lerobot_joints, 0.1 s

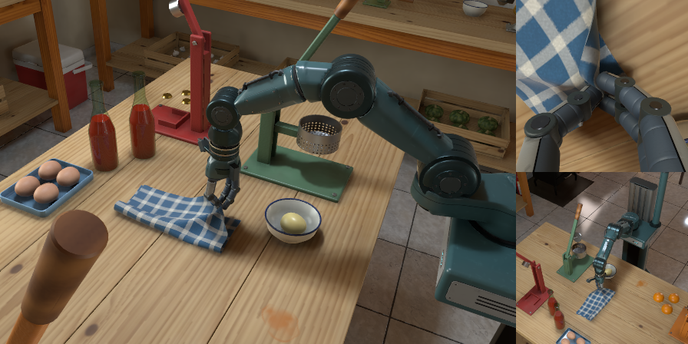R joints -16 6 50 70 0 60 129, 609 112 53, 1 0 -100, -48 -88 -1, 0, tips 0 -7 123, 10 3 125, -10 2 124. Torso joints 681. Camera 268 850 712, 28 -77 -58, -92 -39 8
{"j1.pos": -15.7, "j2.pos": 5.8, "j3.pos": 49.8, "j4.pos": 69.9, "j5.pos": 0.0, "j6.pos": 59.5, "j7.pos": 128.6, "grip.pos": 0, "thumb_x.pos": 0.0, "thumb_y.pos": -6.9, "thumb_z.pos": 123.3, "index_x.pos": 9.7, "index_y.pos": 2.6, "index_z.pos": 124.6, "middle_x.pos": -9.7, "middle_y.pos": 2.0, "middle_z.pos": 123.7, "t1.pos": 680.7}

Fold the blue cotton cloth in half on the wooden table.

{"j1.pos": -16.6, "j2.pos": 6.8, "j3.pos": 48.1, "j4.pos": 73.2, "j5.pos": 0.0, "j6.pos": 58.5, "j7.pos": 132.8, "grip.pos": 0, "thumb_x.pos": 0.0, "thumb_y.pos": 2.2, "thumb_z.pos": 119.3, "index_x.pos": 9.7, "index_y.pos": -6.4, "index_z.pos": 120.5, "middle_x.pos": -9.7, "middle_y.pos": -3.8, "middle_z.pos": 120.8, "t1.pos": 680.8}
